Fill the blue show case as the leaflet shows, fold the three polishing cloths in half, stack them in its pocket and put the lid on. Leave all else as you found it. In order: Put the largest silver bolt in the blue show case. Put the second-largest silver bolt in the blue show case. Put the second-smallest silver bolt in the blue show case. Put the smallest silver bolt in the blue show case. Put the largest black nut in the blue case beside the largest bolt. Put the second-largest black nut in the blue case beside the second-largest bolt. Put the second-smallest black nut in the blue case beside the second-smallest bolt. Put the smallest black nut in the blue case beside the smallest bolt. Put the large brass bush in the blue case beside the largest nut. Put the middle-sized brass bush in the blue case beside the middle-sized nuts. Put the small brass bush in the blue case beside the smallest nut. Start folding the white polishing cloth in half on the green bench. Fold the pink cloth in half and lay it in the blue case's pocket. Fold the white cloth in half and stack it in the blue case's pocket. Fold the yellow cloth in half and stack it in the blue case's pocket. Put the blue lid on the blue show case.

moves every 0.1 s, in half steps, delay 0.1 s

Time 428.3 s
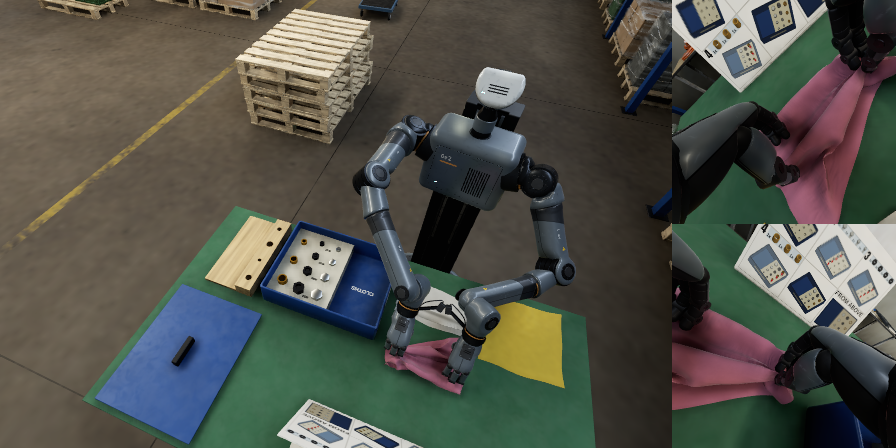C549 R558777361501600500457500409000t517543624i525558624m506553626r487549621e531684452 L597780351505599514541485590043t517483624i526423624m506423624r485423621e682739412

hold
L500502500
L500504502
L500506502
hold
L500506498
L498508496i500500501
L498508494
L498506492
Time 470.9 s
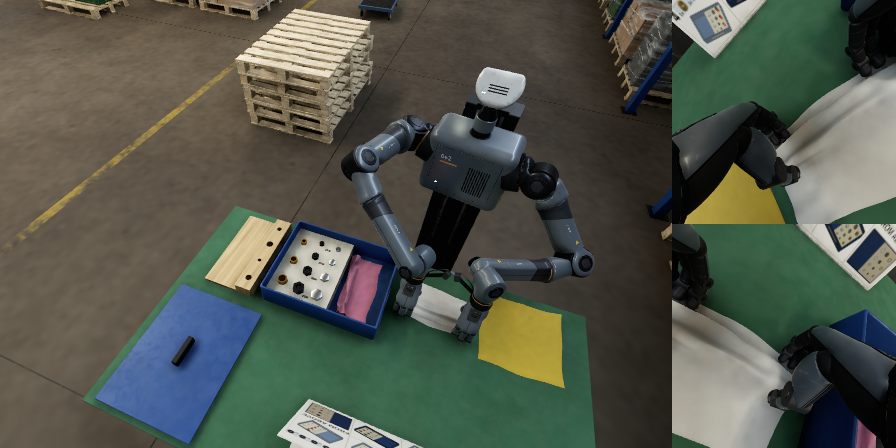C549 R572779402518593533457538418045t517516624i526577624m506578624r485578621e522675459 L611778384515593534540463584045t517484623i526423624m506423624r485423621e699737419

R500500500
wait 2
R502502500 L500502500
L500504502
R500502502 L502504502
L502504502
R500502502
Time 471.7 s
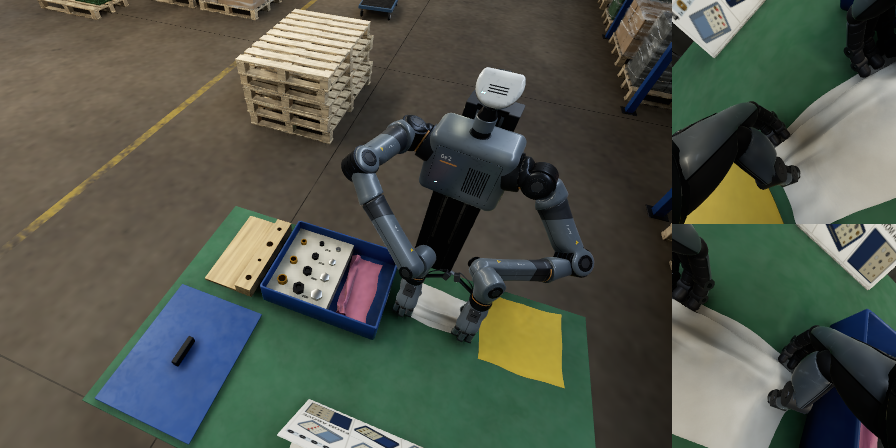C549 R573780402518593533456538418045t517516624i526577624m506578624r485578621e522675459 L611779384515593533540463584045t517484623i526423624m506423624r485423621e699737419

L502504502502500498500i500500501
R502502500
hold
Ri500501501
Li500499500
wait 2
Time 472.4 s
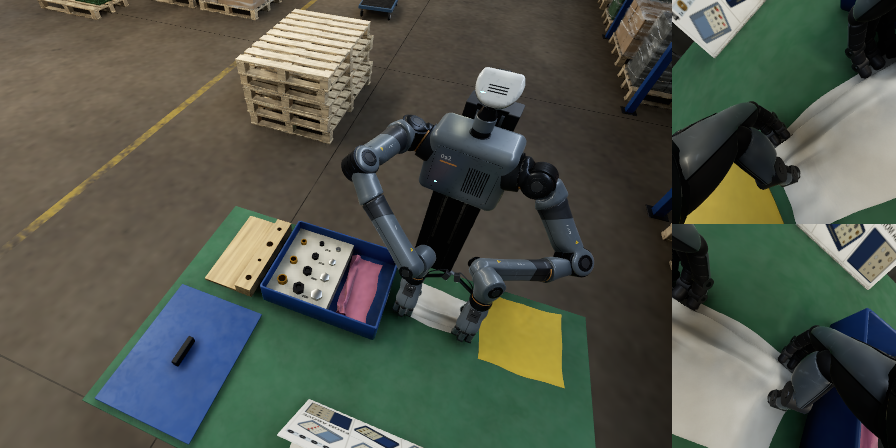C549 R573780402518593533456537418045t517516624i526577625m506577624r485578621e522675459 L611779384515593533540463584045t517484623i526423625m506423624r485423621e699737419

R500504502
R500504500 L500506500
R500504498i500502500 L500506498
R498504496 L498506496
R498504494 L498506494
R498504490 L498506490
R496504488i500505500 L496506486i500496500
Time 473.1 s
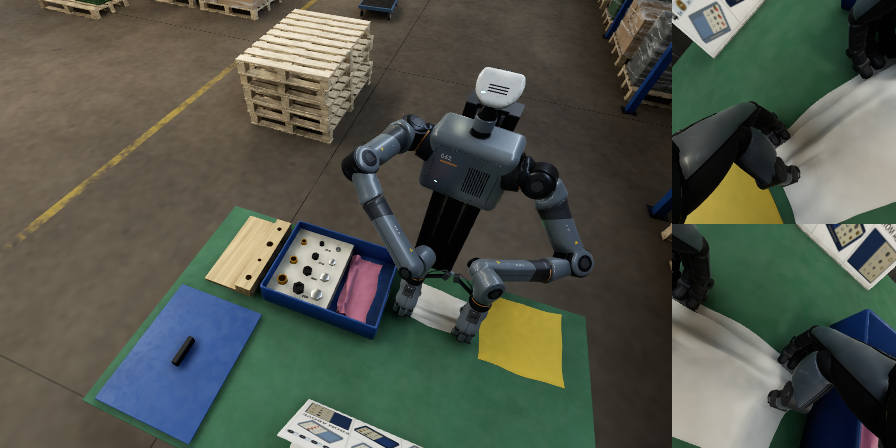C549 R572780402518593533456537418044t517516624i526575625m506577624r485578621e522676459 L611779384515593534540463584043t517484623i526425624m506423624r485423621e698738419

R494506486 L494506484i501494501m500499501
R492508484i501506500 L494508482i501493501m500498501
R492508482i501507501 L494510480i501491501m500497501
R490508478i501509501m500503501 L492510478i501489501m500496501
R490510478i501510501 L492512476i501488501m500495501
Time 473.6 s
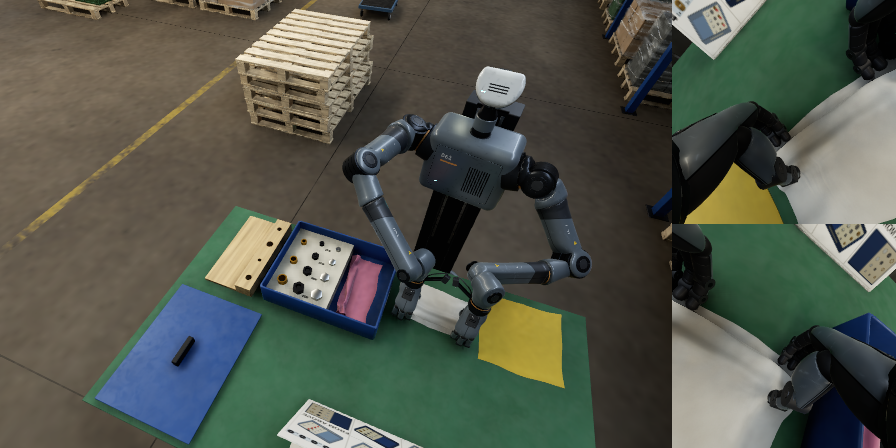C549 R572780399518593533457537418042t517516624i526573624m506575624r485578621e523678458 L609779380515593534540463584041t517484623i526428624m506426624r485423621e696738417

R488510478i501511501m500504501 L492512474i501487501m500494501
R488510478i501512501m500505501 L492514474i501485501
R488512476i501513501m500506501 L490514474i502484501m500492502
R488514476i501514501 L490514474i502482501m500491502
R486514474i501515501m500507502 L490514472i502481501m500490502
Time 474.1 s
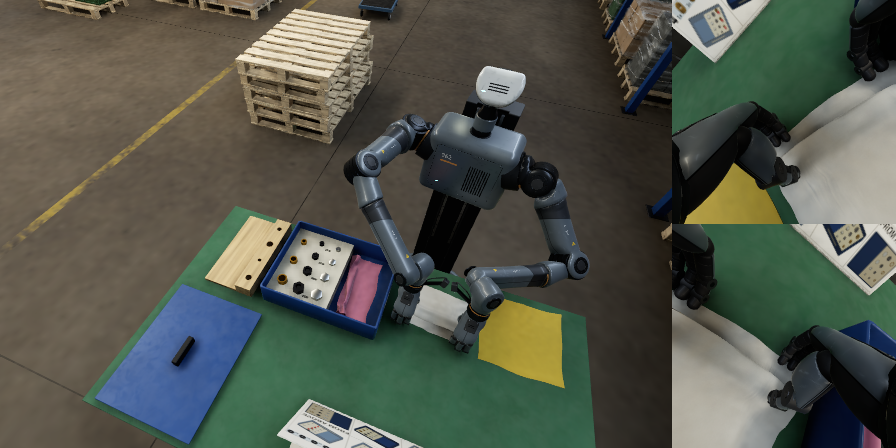C549 R570781395518593533457537418042t517516624i526572624m506575624r485578621e524680457 L608779376515593533540463584040t517484623i526429624m506426624r485423621e693737415

R486514474502500500500i502517501m500508502 L492516470i502480501m500490502
R486514472i502518501 L492518470i502480501m500490502
R486514472i502519501m500509502 L490518470i502478501m500489502
R486516472i502520501m500510502 L490518470i502477501
R484516472i502520501 L490518470m500488502
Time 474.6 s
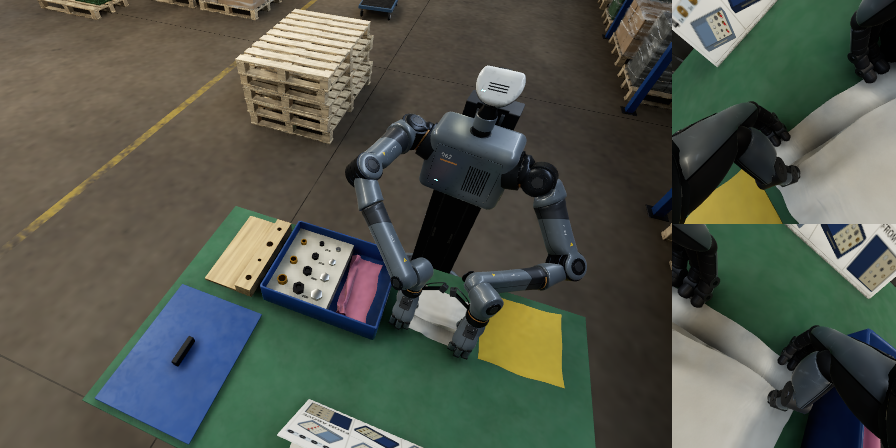C549 R569781390518593533457538418042t517516624i526573624m506575624r485578621e525682456 L605779371515593533540464584041t517484623i526427624m506425624r485423621e690737413

R484516472i502521501m500510502 L490518468i502476500
R484518470i502522500m500510502 L490520468i502476499m500489502
R484518470 L490520468i502475499
R482518470i502523500m500510502 L490520466
R482518470 L490520466i502476499m500490502
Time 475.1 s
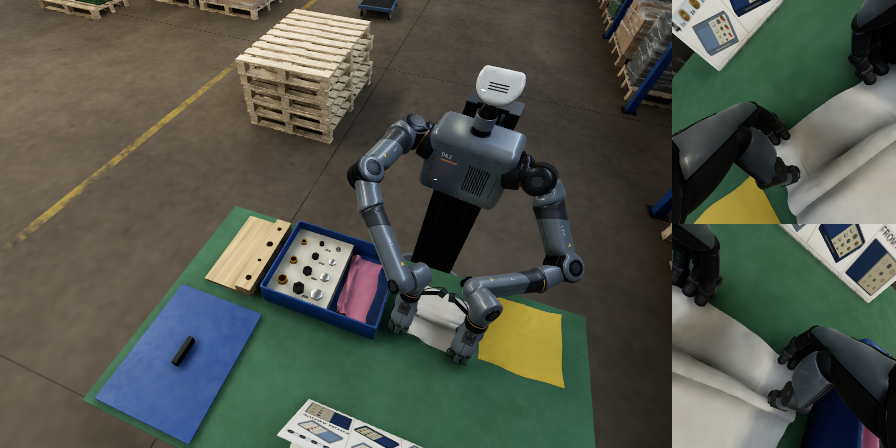C549 R567780386518593533457537418043t517516624i526574624m506576624r485578621e526684455 L603779366515593533540464584044t517484623i526425624m506422624r485423621e686736410

R482518472i502523499 L490522468i502476499
R482518472i502523499m500510501 L490522468
R484518472i502523499 L492520470502498498500i502476499
R484518472i502522499 L492520470m500491502
R484518474 L492522470
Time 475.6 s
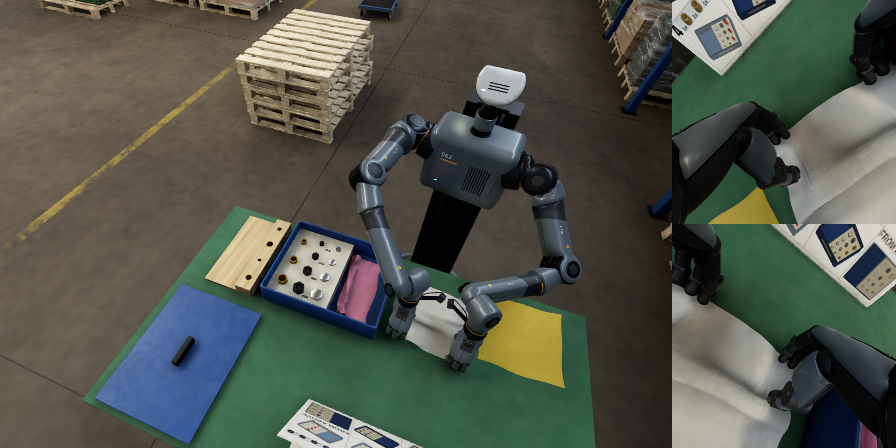C549 R565780381518593533457537418046t517516624i526577625m506579625r485578621e528686454 L601779361515593533540464584045t517484623i526423625m506421625r485423621e683735408

R486518476m500507501 L492522472
R486518478m500506501 L494520476m500492501
R486518478 L494520476
R488516480m500505501 L494520478m500493501
R490516484 L496518482i502478498m500494501
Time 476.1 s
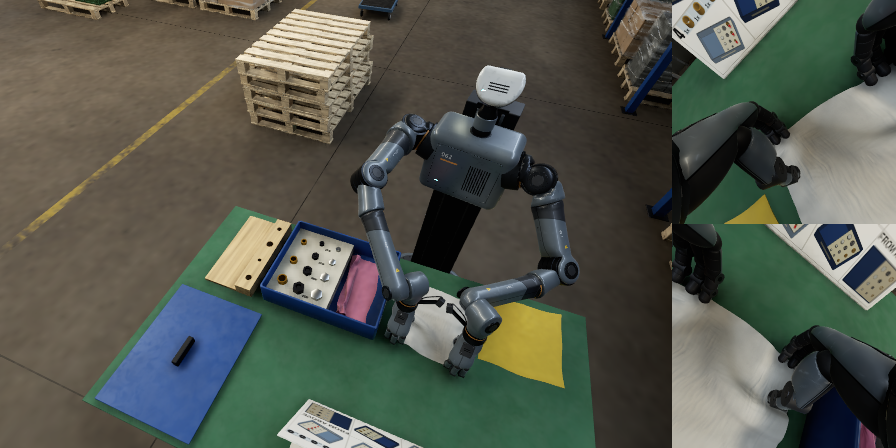C549 R564780378518593533457537418047t517516624i526578625m506580625r485578621e529687453 L600778357515593533540464584046t517484623i526422625m506421625r485423621e680734407

Rm500504501
R490514488i502520499m500503501 L498516488i502479498
Lm500496500
Ri502519499m500502501 Li502482498
Ri502518499 Li502483499m500497500
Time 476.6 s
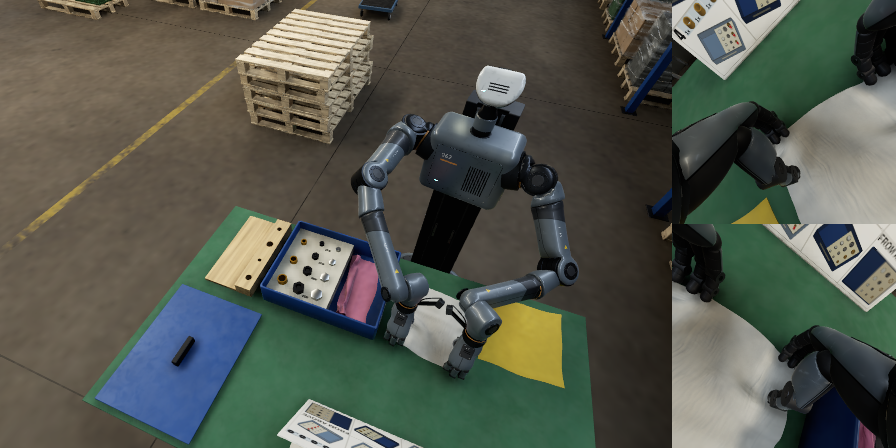C549 R563780377518593533457537418048t517516624i527579625m506580625r485578621e529688453 L599778356515593533540464584048t517484623i527419625m506419625r485423621e679734406

Rm500501500 Lm500498500
R492514492t500497500i502521498m500505500r500504500 Lt500505500i502480498m500494500r500495500
R494508492t500496500i502522498m500506500r500505500 L498510490i502479498
R494502494i502522498m500506500 L500504492m500494500
R494496496 L500496496500500498500
R498490502498500502500m500498499 L502490502498500500500i501487499m500501500
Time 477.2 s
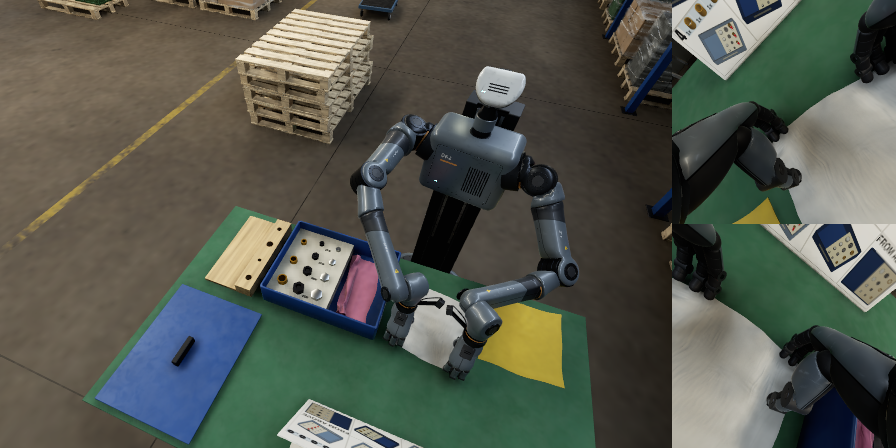C549 R563779377518593533457537418059t517512624i527590625m506586625r484582621e529687453 L599777356515593533540464584060t517488623i528410624m506414625r484418621e680734406

R502490514494500504500i501507498m500496499 L506490514494500502500i501494499m500504500
R508492526490500506500i499493501 L512492528490500504500i499508501m500504500
R512494532486498506500i498484502 L516496534486500506500i498516502m500503500
R514500534486498508500i499485501 L516502534486500508500i499515501
R512504532486500508500i499490500 L516504534486502506500i499509500
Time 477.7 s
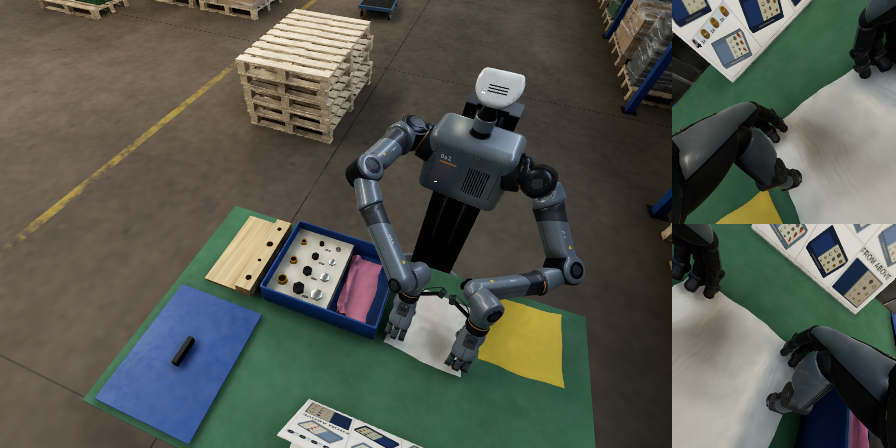C549 R564777382513596524456528415058t516511623i527589625m506582624r484582621e526680456 L602776361511596524541473587058t517489623i527412625m506417625r484418621e686735410

R512504530486500508500 L514504532486502506500i500504500
R512504530486498508500 L514504532486502508500
R512502532486498508500 L514504534486502508500
R512504534486500508500 L516504536486500506500
R512506532488500508500 L516506534486500506500
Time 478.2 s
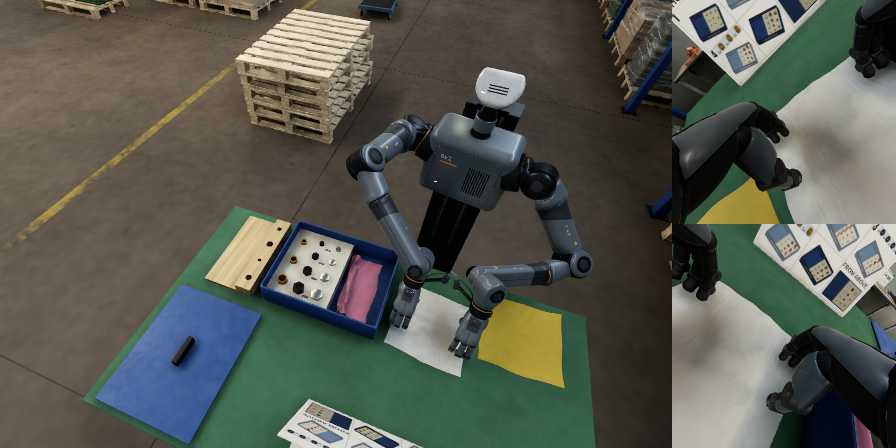C549 R567778390506599511455512411054t516512624i527582624m506582624r484582621e526672457 L606777370505599510544489589055t517489623i527418625m506418625r484418621e698738418

R510512526490498506500 L512512528488502506500
R508516520490498506500 L510518522490502504500
R504520512492500504500 L506520514494500504500
R502520506 L502520506496500502500
R502516504 L500518502
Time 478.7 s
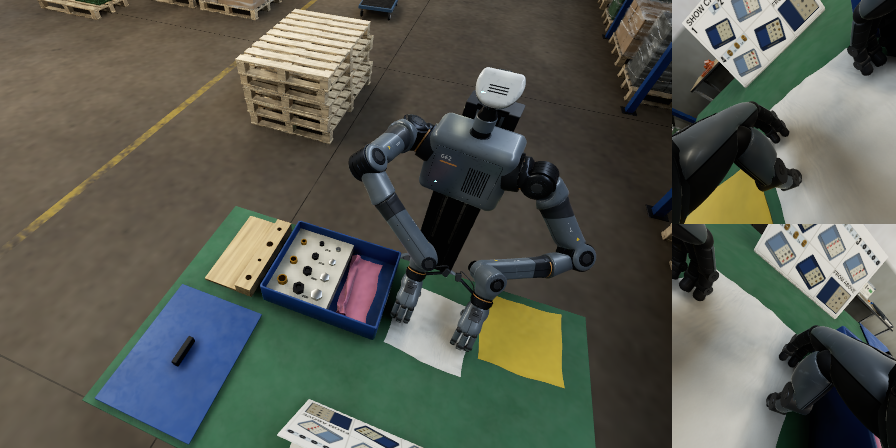C549 R569782396501600501455502411054t516512624i527582624m506582624r484582621e527671456 L608780375500600501544499590055t517489623i527418625m506418625r484418621e705739427

R500512500 L500514502
hold
Rm500500501
R500510500
hold
Ri500500501
